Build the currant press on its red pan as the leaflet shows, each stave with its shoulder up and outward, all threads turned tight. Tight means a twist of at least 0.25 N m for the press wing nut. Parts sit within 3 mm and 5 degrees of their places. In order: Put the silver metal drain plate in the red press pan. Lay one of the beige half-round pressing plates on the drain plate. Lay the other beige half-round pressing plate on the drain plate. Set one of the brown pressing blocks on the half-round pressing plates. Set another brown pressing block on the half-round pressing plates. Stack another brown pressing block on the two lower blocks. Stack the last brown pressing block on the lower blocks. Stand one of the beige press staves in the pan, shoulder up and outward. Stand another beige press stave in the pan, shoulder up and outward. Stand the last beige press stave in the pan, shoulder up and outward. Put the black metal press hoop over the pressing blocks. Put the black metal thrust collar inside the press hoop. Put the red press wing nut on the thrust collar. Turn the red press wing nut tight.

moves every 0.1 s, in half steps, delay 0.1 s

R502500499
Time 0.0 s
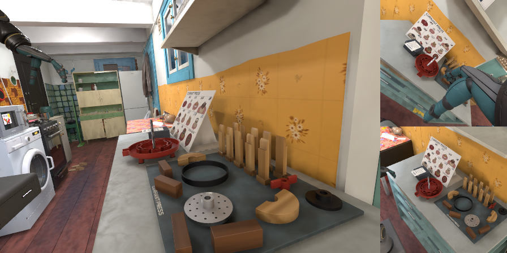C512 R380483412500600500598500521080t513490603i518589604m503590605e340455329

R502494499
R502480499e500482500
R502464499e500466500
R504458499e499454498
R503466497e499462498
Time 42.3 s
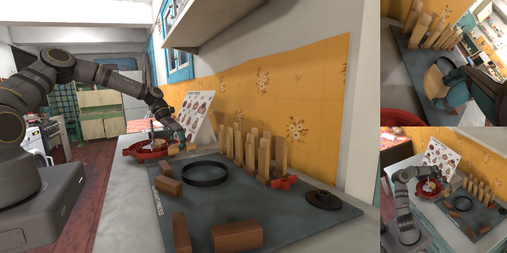C512 R482550415501600501570500429035t513515604i517563605m504563605e402475397

R354474489498440501500
R361478497498434501500
R372482506498430501500
R394488519499428503500
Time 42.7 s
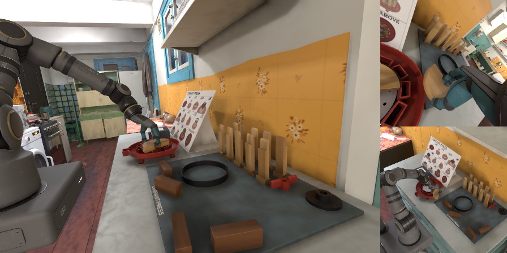C512 R458546415501600501591500458035t513515604i517563605m504563605e383459382

R417494530499426503500
R447500541499426503500
R467502550500426500500
R485504559500426500500
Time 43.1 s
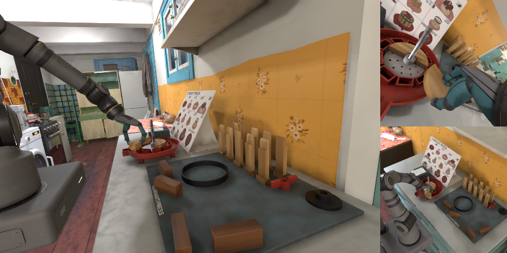C512 R444545420500600500600500500035t513515604i517563605m504563605e379452367

R491506565500426500500
R496506572501428502500
R497508573503436501500
R498514565503458501500
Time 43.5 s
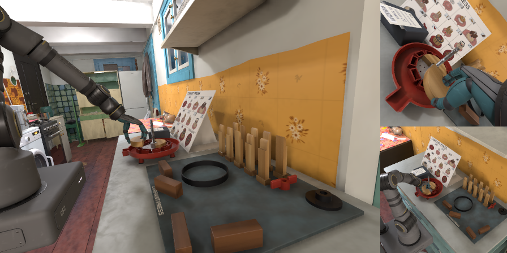C512 R442546431500600499591501542035t513515604i517563605m504563605e383451366

R498520547
R499518528
hold
hold
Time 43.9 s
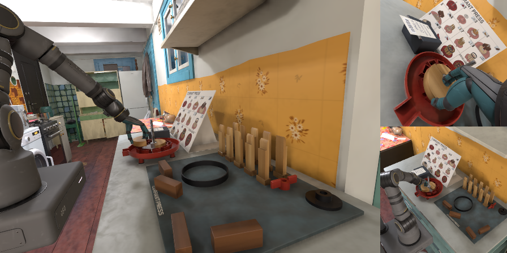C512 R441549439500600500584500554035t513515604i517563605m504563605e386453372

hold
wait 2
R506504500
R509510501501498502500
R509514501
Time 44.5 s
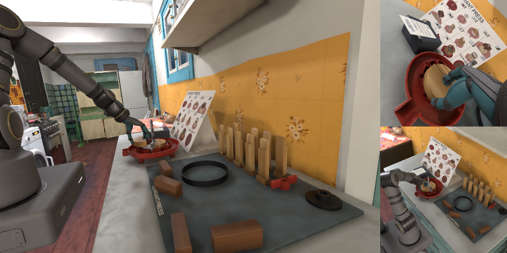C512 R442550439500600500584500554035t513515604i517563605m504563605e386453373

R506514500
hold
R502504499
hold
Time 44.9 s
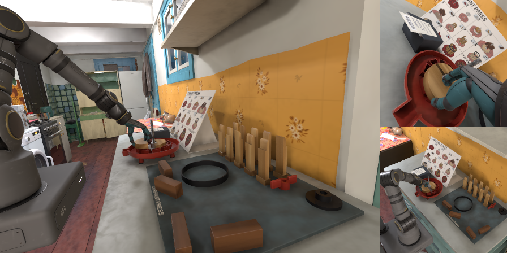C512 R442552440499600500584501554035t513515604i517563605m504563605e387454374

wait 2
Rt501517497i501490498m499494499
Rt500506499i500496499m500498499
Rt500499500i500501500m500501500
Rt500499500i500501500m500501500
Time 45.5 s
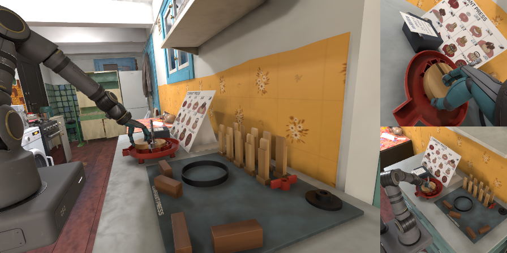C512 R442552440499600500584501554036t513514604i518563605m504563605e387454375

Rt500499500i500502500m500502500
Rt500498500i500502500m500503500
Rt500495500i500506500m500506500
Rt500495500i500506500m499506500
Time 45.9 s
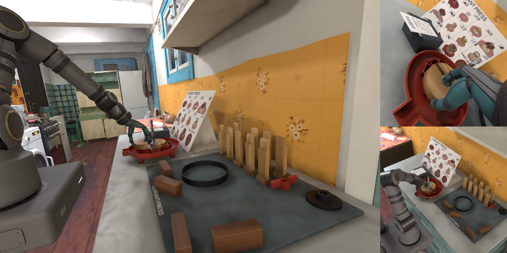C512 R442552440499600500584501554041t513512605i517565605m505566605e387454375

Rt500497500i500504500m499503500
hold
R501496497m499501500
R501480497
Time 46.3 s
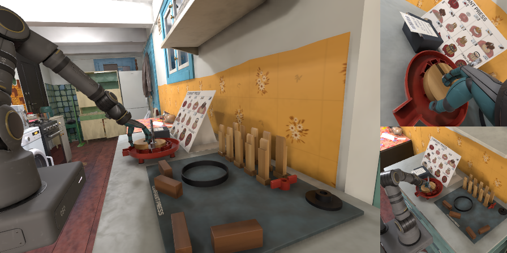C512 R442552440499600500584501554050t513508605i517570605m504570605e387454375

R492464496500502500500
R461464491500516500500
R426478482499530498500
R403498478499540498500
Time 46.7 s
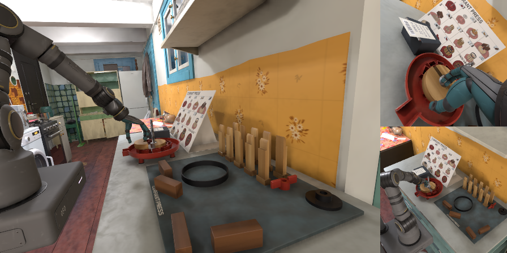C512 R439547439499600501586501551050t513507605i517570605m503571605e386453371

R405514479499540498500
R440530486499528498500
R479538495e478518523
R514532503
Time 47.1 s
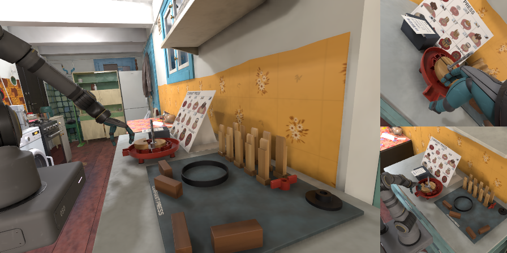C512 R425550436500600501595499532050t513507605i517570605m503571605e374454369

R532516507
R539504509
R539498509
R533500509
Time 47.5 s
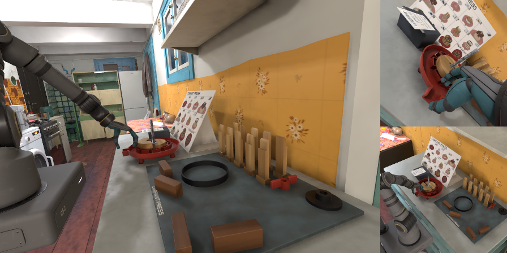C512 R429553437500600500595500531050t513507605i517570605m503571605e375456373

R524500506
R514500503
hold
R501498497
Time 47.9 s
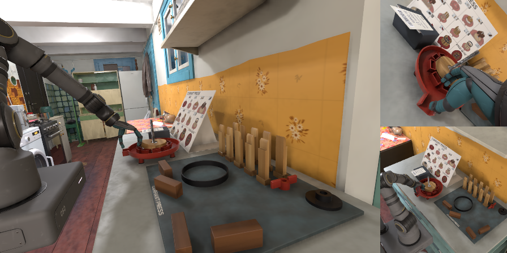C512 R433553439500600500595500532050t513507605i517570605m503570605e377457376

hold
R499498496m501501500
hold
R504500501
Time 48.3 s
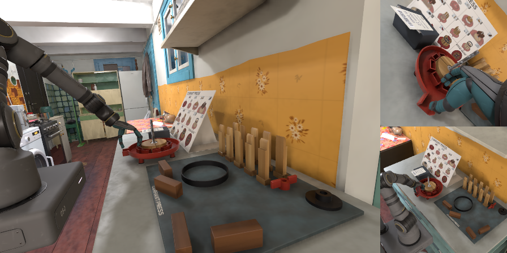C512 R432553439500600500595500532050t513507605i517570605m504571605e377457375

R509500501
R511500500m499500500
R506498500
hold
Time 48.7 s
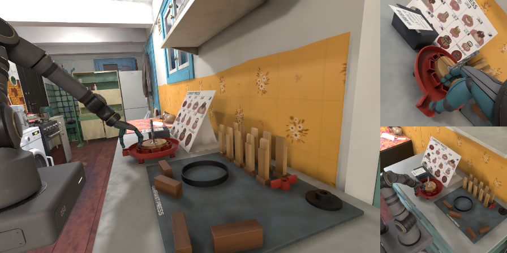C512 R434553439500600500595500532050t513507605i517570605m503571605e378457376

R502498499
hold
R501496497
R497484497
R492470495501500502500
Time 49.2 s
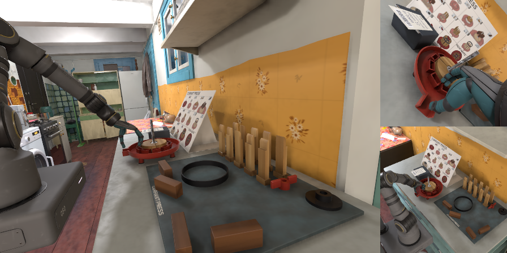C512 R434553439500600500595500532050t513507605i517570605m503571605e378457376

R490458495
R492456495
R494468496
hold
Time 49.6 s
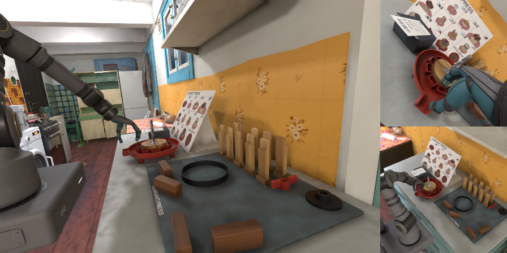C512 R432546438500600500595500532050t513507605i517570605m503571605e379454371

hold
hold
R514498484497502499500t500503500i500497500m500497500
R530496466t500505500i500495500m500495500
R554494438495504498500t500505500m500495500
